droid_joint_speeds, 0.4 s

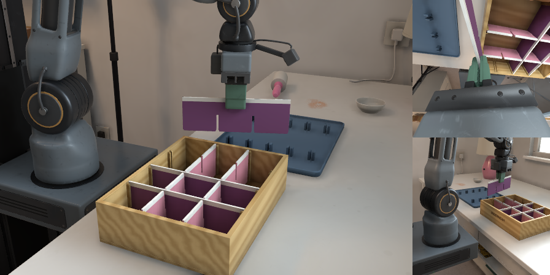R joints -14 3 111 0 67 -5, 423 93 170, 0 0 -100, 33 -95 0, 2. Torso joints 363. Base. Camera 716 -677 440, -39 84 -39, 91 42 0

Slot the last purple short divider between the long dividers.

[0.41, -0.06, 0.13, 0.00, -0.06, 0.24, 1.00, 0.000, 0.000, 0.000, 0.000]
